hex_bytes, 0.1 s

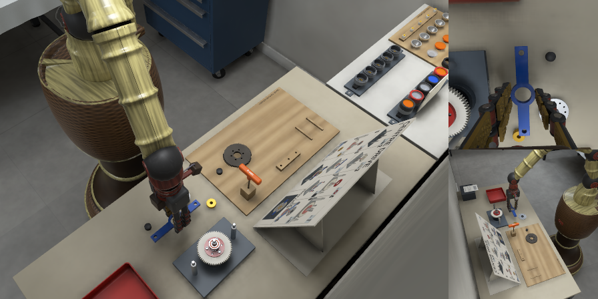R -118 973 442, 0 100 0, -70 0 72, 39. Base. Camera 1039, 1 83 56, 100 -1 0

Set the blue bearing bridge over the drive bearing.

7F37BF71B800800800FE9800800800
